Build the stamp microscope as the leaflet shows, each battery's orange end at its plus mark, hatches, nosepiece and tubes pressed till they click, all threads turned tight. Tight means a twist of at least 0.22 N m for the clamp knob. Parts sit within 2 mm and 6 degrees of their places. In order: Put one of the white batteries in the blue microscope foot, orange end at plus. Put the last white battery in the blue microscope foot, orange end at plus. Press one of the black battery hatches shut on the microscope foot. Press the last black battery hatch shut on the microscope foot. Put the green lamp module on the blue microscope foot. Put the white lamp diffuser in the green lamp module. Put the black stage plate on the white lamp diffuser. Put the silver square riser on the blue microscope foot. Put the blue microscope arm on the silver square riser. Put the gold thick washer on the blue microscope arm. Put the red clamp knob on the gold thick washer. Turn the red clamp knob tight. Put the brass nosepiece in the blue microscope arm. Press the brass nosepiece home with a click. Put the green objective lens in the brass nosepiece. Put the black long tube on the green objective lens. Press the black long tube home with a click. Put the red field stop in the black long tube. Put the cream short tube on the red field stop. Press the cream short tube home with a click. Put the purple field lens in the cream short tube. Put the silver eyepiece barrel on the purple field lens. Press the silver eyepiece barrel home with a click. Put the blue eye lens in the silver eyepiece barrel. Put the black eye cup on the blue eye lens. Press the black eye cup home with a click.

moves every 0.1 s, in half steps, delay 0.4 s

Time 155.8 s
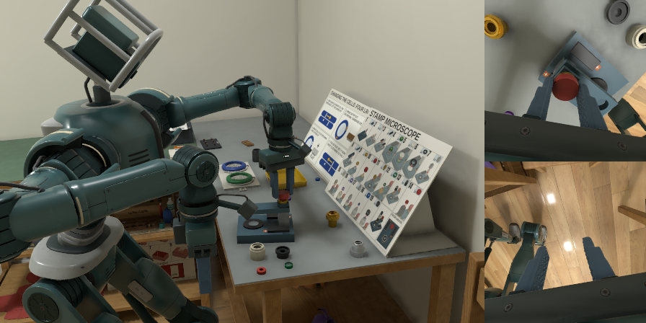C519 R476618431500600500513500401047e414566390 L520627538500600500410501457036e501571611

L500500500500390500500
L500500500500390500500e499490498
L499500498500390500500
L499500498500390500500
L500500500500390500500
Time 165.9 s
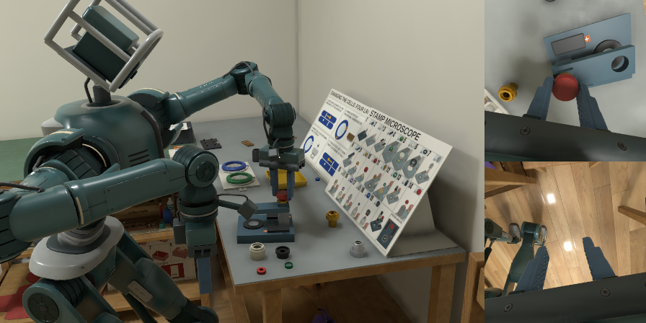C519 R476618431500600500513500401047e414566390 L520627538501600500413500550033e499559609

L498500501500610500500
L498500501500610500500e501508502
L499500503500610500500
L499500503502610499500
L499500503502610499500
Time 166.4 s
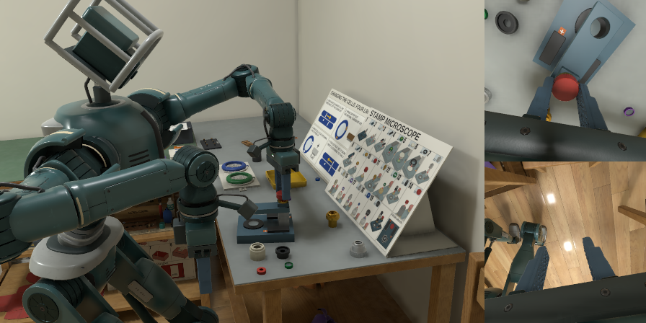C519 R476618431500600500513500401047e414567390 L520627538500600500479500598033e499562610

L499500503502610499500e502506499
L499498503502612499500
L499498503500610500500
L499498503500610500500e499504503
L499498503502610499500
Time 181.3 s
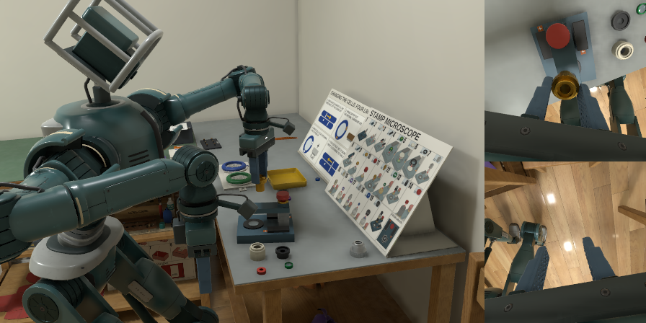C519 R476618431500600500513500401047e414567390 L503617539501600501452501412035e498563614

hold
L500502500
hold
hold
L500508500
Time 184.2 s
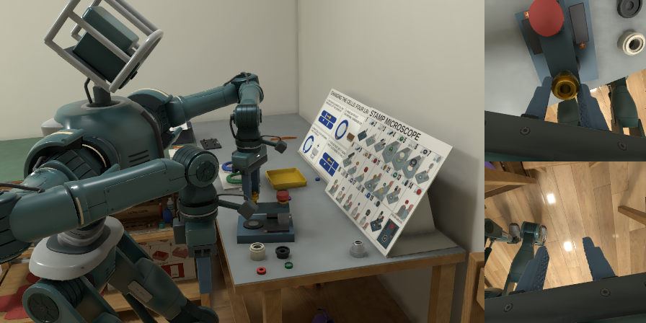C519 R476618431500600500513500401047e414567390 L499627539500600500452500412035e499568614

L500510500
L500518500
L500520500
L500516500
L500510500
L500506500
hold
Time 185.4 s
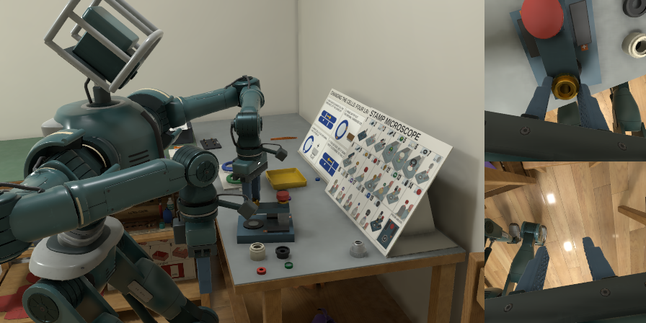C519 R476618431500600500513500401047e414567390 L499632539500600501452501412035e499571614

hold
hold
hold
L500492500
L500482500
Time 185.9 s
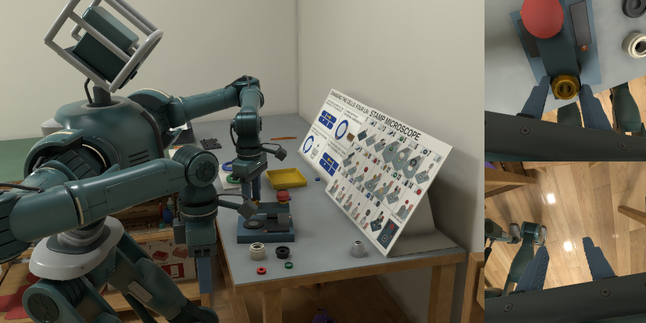C519 R476618431500600500513500401047e414567390 L499632539501600500452501412041e499571614

L500478500
L500482500
L500490500
hold
hold
L500500500500500500474
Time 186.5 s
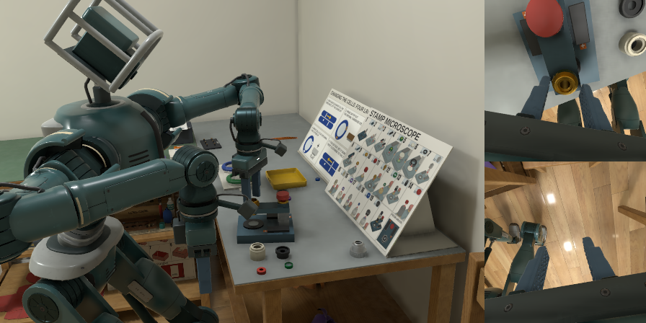C519 R476618431500600500513500401047e414567390 L499628539501600500452500412041e499569614

hold
hold
hold
hold
hold
hold
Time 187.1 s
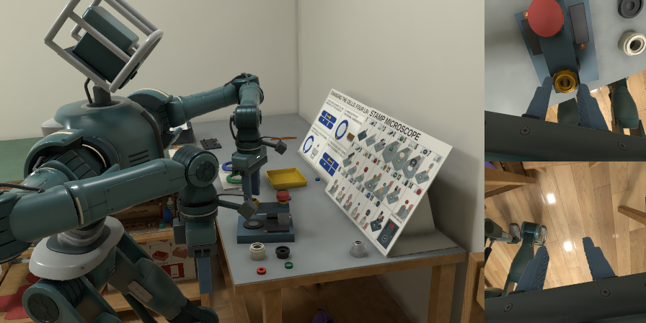C519 R476618431500600500513500401047e414567390 L499628539501600500452501412029e499569614

L500510500
L499520498
L499526498
L499528498
L499528498
L499528498
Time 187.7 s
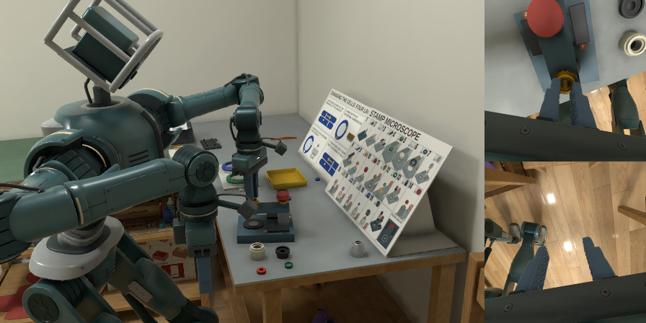C519 R476618431500600500513500401047e414567390 L499629539501600500452501412015e499569614

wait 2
L499510498499502503517e500498500
L501492495e500488500
L508476479500504500500
L518468459499504498500
L529494439500506500500
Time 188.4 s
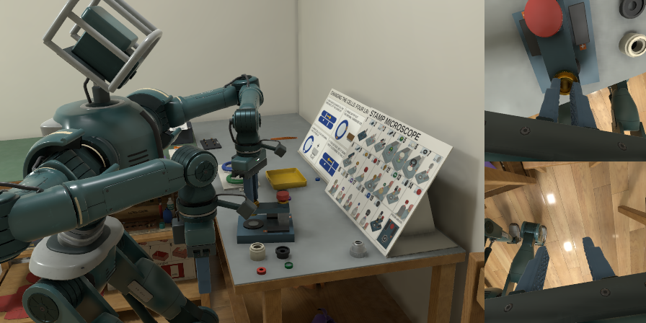C519 R476618431500600500513500401047e414567390 L499629539501600500452501412015e499570613

L539524421500510500500
L542538413500510500500
L542538413500510500500
L543538415500510500500
L541538416497510499500
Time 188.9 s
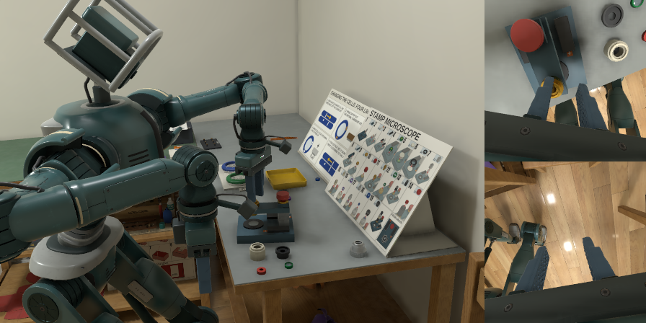C519 R476618431500600500513500401047e414566390 L503626530500600500449500414032e502567605

L540538418497510499500
L535534426499508498500
L525526448499506498500
L515518470499504498500
L508512486
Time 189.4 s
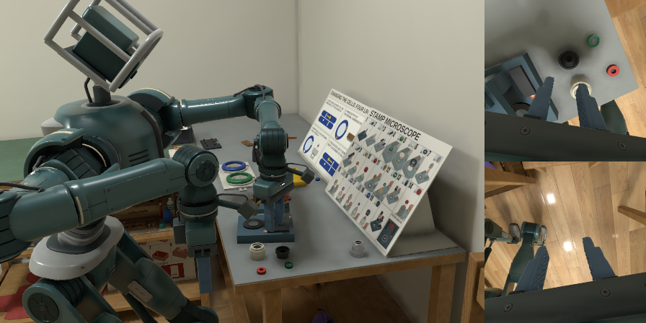C519 R476618431500600500513500401047e414566390 L513636507500600501441500419032e508573582

L503506494
hold
hold
L502512499
L502524499
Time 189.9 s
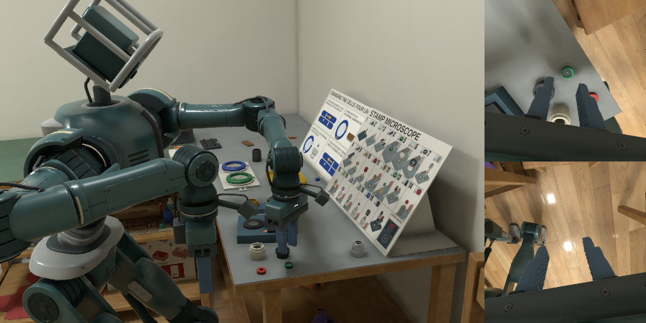C519 R476618431500600500513500401047e414566390 L519642495500600500437500422032e507578569

L501534497
L501538497
L499534498
L500522500
L500512500
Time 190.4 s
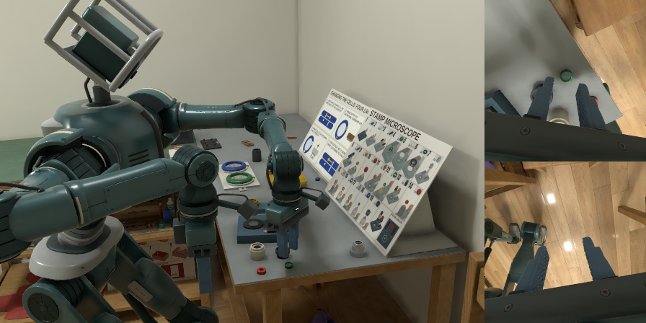C519 R476618431500600500513500401047e414566390 L519645495500600500437501422032e507579568

L500506500
hold
hold
hold
L500500500500500500483
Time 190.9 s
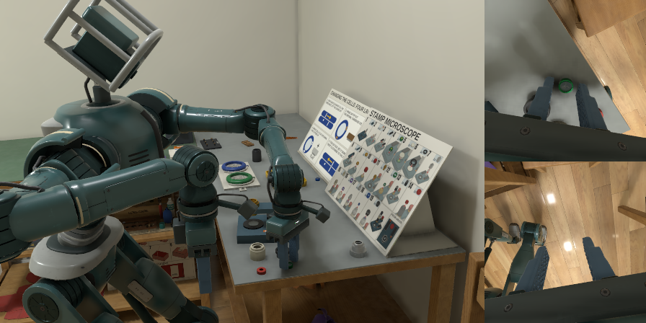C519 R476618431500600500513500401047e414566390 L519652494500600500437500422032e507583567

hold
hold
hold
hold
hold
hold
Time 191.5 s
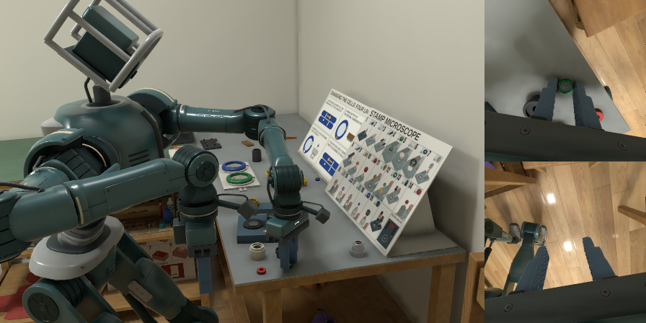C519 R476618431500600500513500401047e414566390 L519652494500600500437500422019e507583567

hold
L500480500
L498458504
Re500502500 L491438519500498500500e504458526
L480430542500496500500
L470436564500492500500
L462452581501490502500
L459460592501490502500
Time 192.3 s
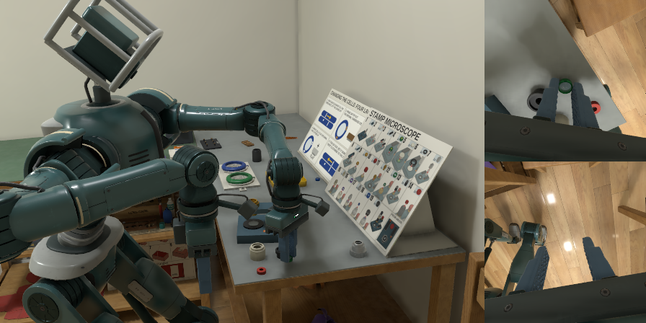C519 R476618431500600500513500401047e414566390 L519647495501600500437500422019e507581568

L459462592501490502500
L456460591501490502500
L456462591501490502500
L460464589503490501500
L464470577503490501500
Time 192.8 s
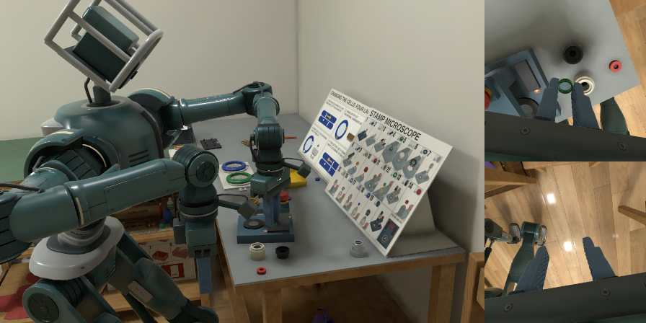C519 R476618431500600500513500401047e414567390 L510632515501600500444500417019e507571587

L476492549e477494548
L489512525501498502500e488500523
L496516509
L499508503
hold
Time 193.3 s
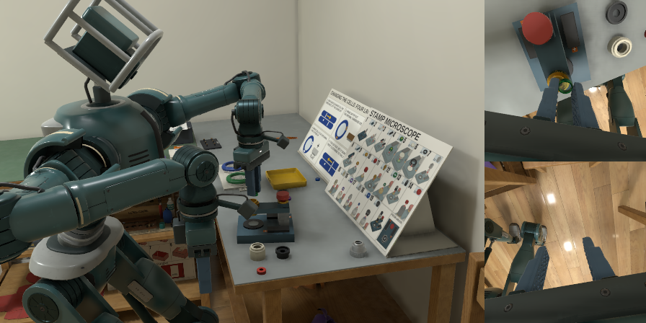C519 R476618431500600500513500401047e414567390 L500623537501600500451501413019e500566610

hold
L500510500
L498518501
L498520501
L500516500
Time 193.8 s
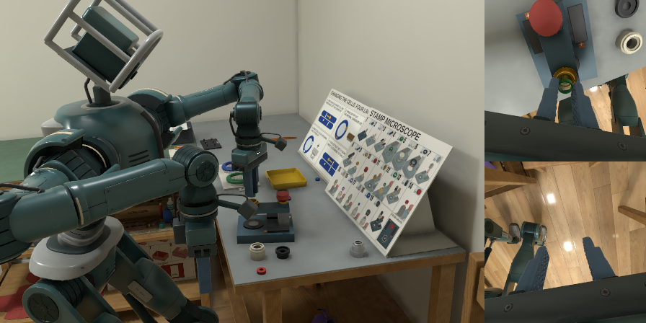C519 R476618431500600500513500401047e414567390 L499625539500600500451501413019e499567614

hold
hold
hold
L500500500500500500510
L501500502500500500506
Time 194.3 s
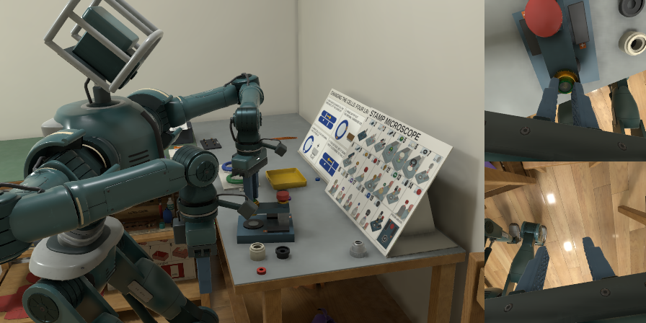C519 R476618431500600500513500401047e414567390 L499629539500600500451500413019e499569614

hold
L500500500
hold
hold
hold
L499480503500498500523
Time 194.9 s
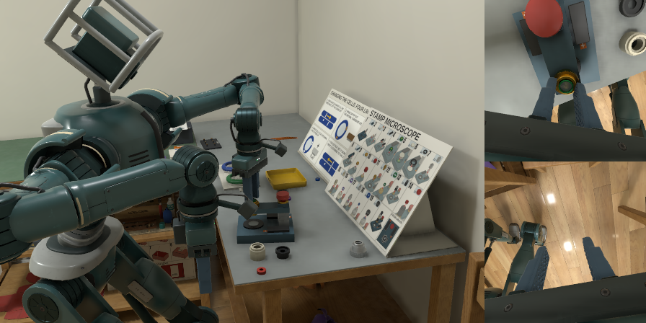C519 R476618431500600500513500401047e414567390 L499629539500600500451500413025e499569614

L501464513500496500500
L502472547500488500500
L502492582500478500500
L504504605500470500500
L504508609500470500500e417514595
L503510612500470500500
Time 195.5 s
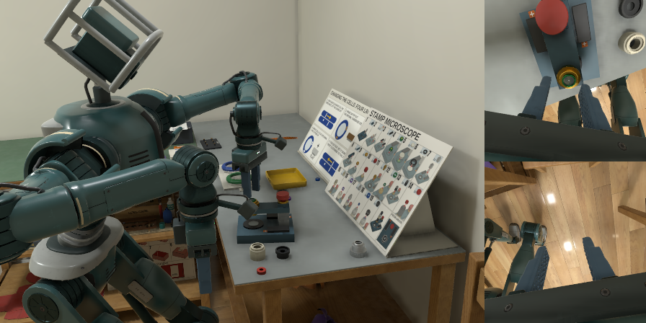C519 R476618431500600500513500401047e414567390 L499624541500600500453500411043e498567615

L502510610500470500500
L503510612500470500500
L502510610500470500500
L504510609503470501500
L503510612503468501500
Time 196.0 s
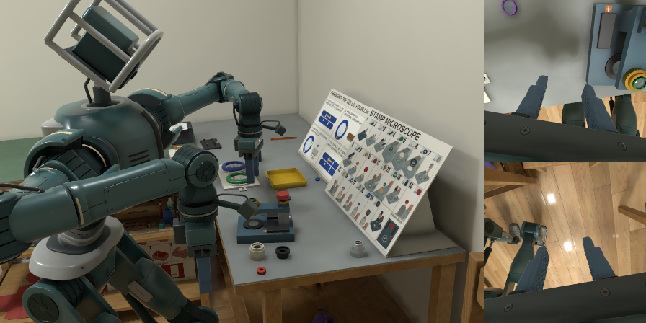C519 R476618431500600500513500401047e414567390 L501625569500600500479500402048e479571638

L503510612500468500500
L503510612500470500500
L504510609502470499500
L505510611502470499500e440514505
L505510611500470500500e450516502
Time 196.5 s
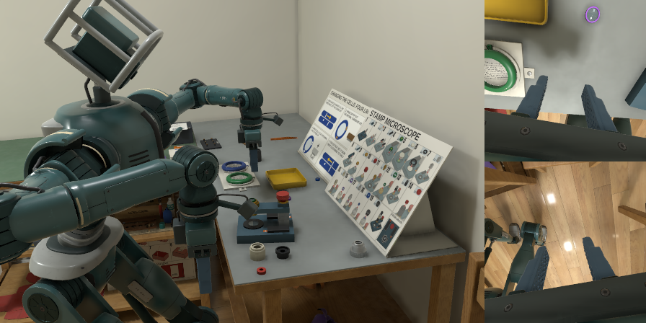C519 R476618431500600500513500401047e414567390 L502628599500600500507500400048e453578653

L505510611501470502500e463514501
L504508609503470501500
L502510610502468499500
L502510610502468499500
L504510609500470500500
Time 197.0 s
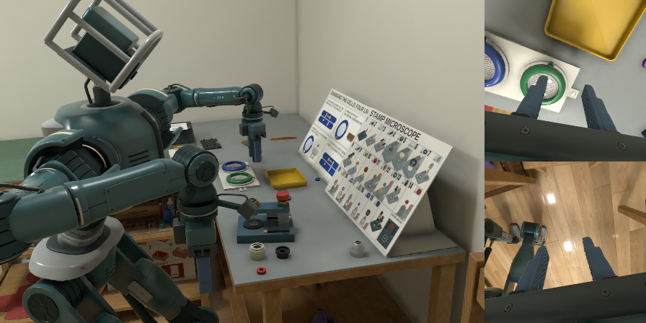C519 R476618431500600500513500401047e414567390 L503631629500600499535499406048e434583656

L507510610500470500500e509504499
L505510611502470499500
L505508604502472499500
L505508595502474499500
L505506571502480499500
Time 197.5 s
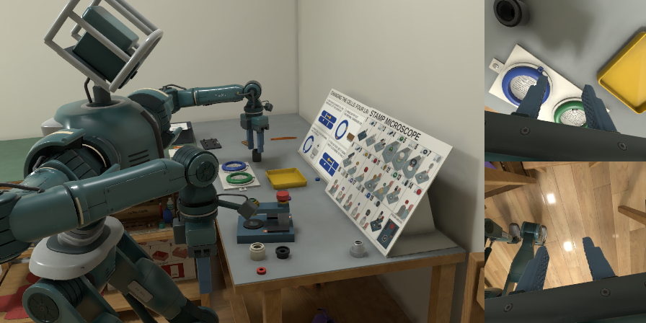C519 R476618431500600500513500401047e414567390 L504634659500600499560500420048e429583656

L505504544502488499500
L503502521502494499500
L503500510
L503500505500498500500
hold
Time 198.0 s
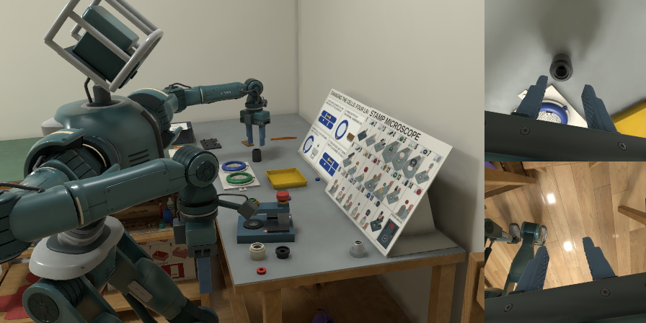C519 R476618431500600500513500401047e414567390 L505636683500600500577500436048e434582656

hold
hold
hold
L496516498
L494530497501500502500
L495540499
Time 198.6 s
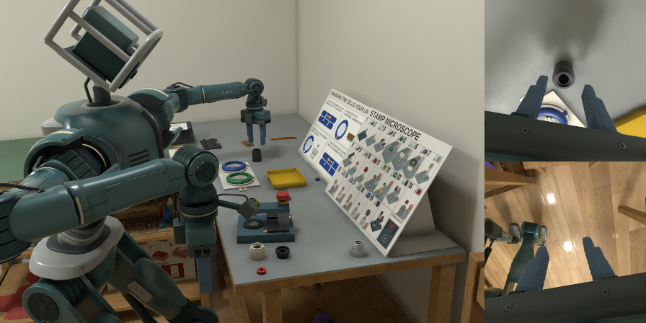C519 R476618431500600500513500401047e414567390 L506636685500600500578500438048e436582656

L499542498
L500536500
L500526500
L500516500
L500508500
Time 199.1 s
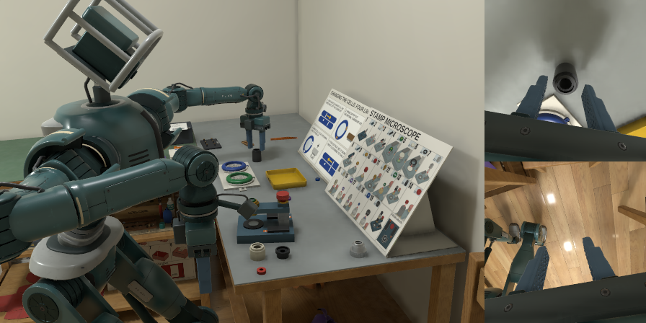C519 R476618431500600500513500401047e414567390 L505643685500600501578501438048e436582656

hold
hold
hold
L500500500500500500478
hold
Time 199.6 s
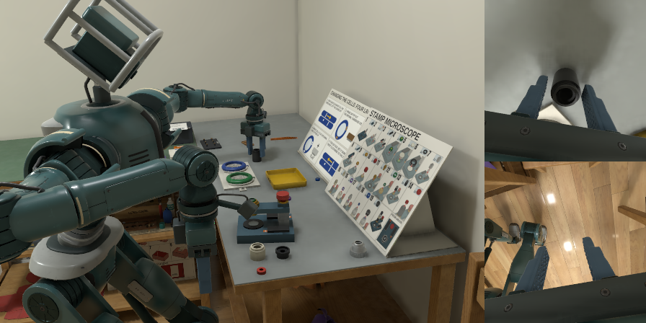C519 R476618431500600500513500401047e414567390 L505648685500600501578501438048e436582656

hold
hold
hold
hold
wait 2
L499480498
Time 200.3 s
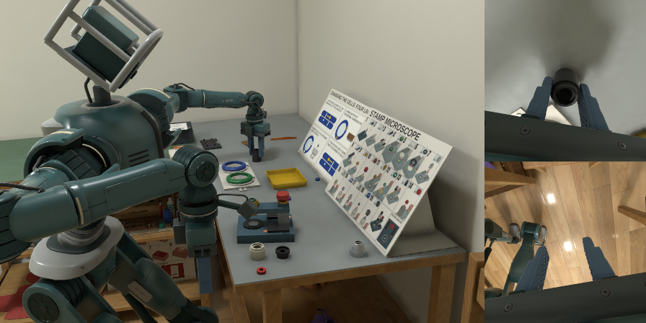C519 R476618431500600500513500401047e414567390 L505648685500600501578501438034e436582656

L499460494
L499444470500504500500e484508500
L498442445500506500500e477512500
L497456420500508500500
L498474402500510500500
L497486393499512503500
L496486391498512501500
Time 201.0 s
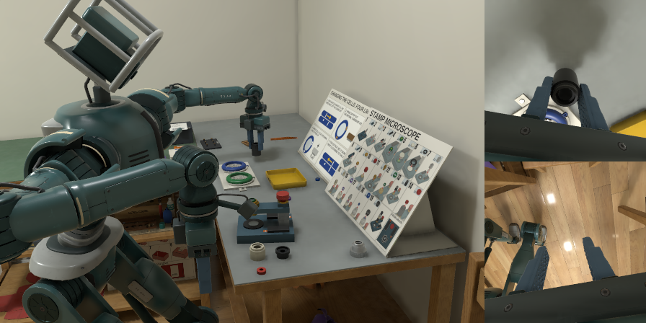C519 R476618431500600500513500401047e414567390 L505639680500600501577500436034e434582656

L496486391498512501500e497508499
L496486391498510501500
L499486392498510501500
L499488392498512501500
L496488391498512501500
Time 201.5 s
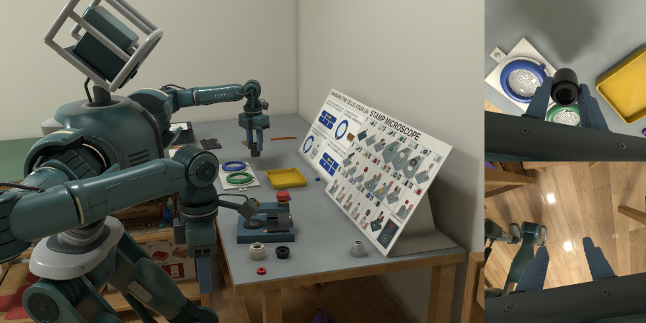C519 R476618431500600500513500401047e414567390 L504632654500600501570501429034e429583656

L496486391498512501500
L496486391498512501500
L497486393500510500500
L499486392500510500500
L499486392498512501500
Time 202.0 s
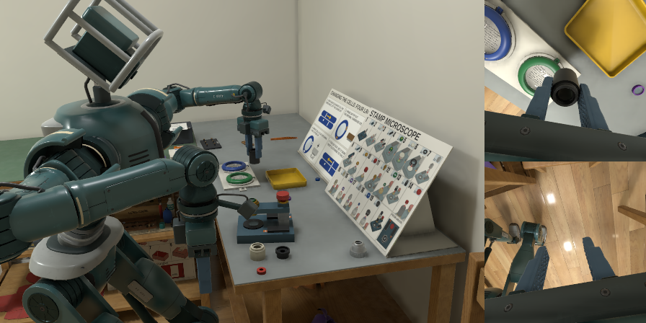C519 R476618431500600500513500401047e414567390 L502629625500600501563501422034e434582656

L497486393498512501500
L498486394498512501500e587474470
L497486393497512499500e593470457
L499484392499510498500e595468449
L497486393500510500500e597470436
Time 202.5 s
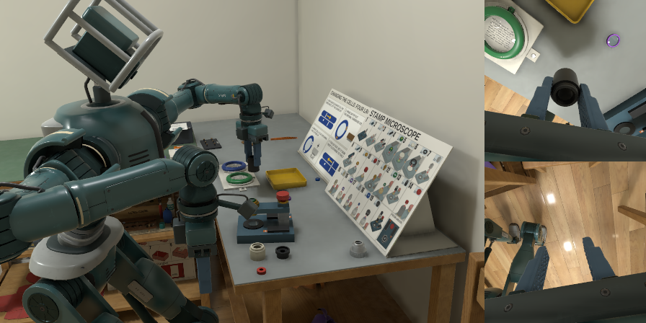C519 R476618431500600500513500401047e414567390 L501625596500600501554501416034e451578653

L497486393498512501500e590466428
L497486393498512501500e585468420
L498484394498510501500
L498486399498510501500
L498490410499510498500
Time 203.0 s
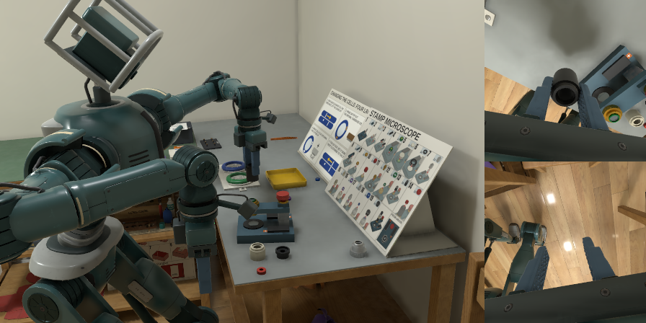C519 R476618431500600500513500401047e414567390 L500621567500600501545501411034e477571640

L498504441499506498500
L500518472
L500518493498502501500
L502510499
hold
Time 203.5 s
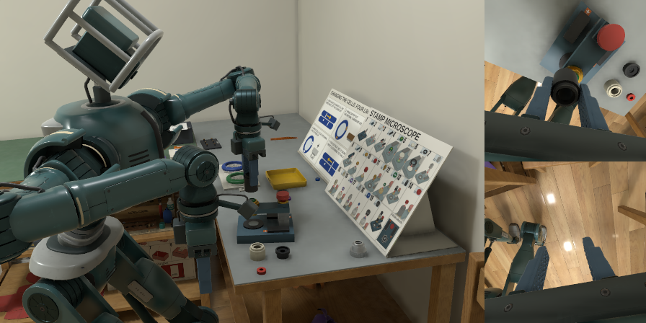C519 R476618431500600500513500401047e414567390 L499618541500600501537501407034e496564617

L500500500
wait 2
L502508499
L503518498
L502520499
L500516500
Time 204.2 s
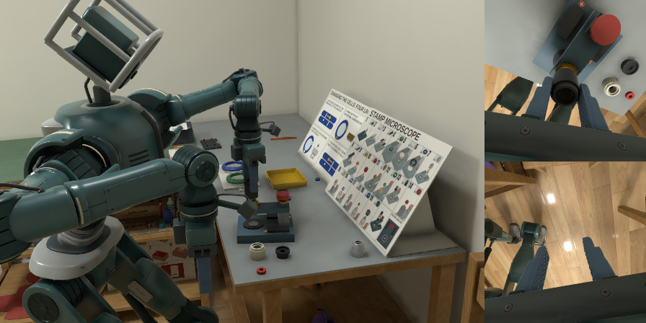C519 R476618431500600500513500401047e414567390 L499621539500600500536500407034e498565614

L500510500
hold
hold
hold
L500500500499500498510
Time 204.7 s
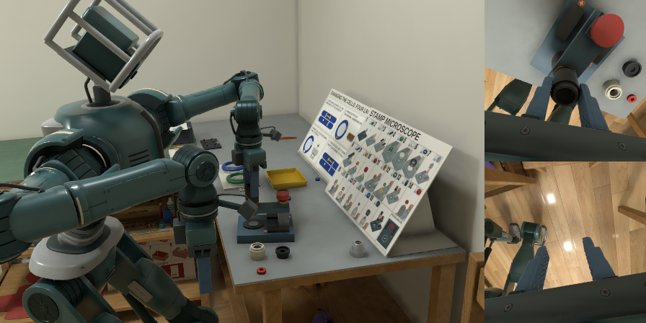C519 R476618431500600500513500401047e414567390 L499625538500600500536500407034e499567613

L500500500499500498507
hold
hold
hold
hold
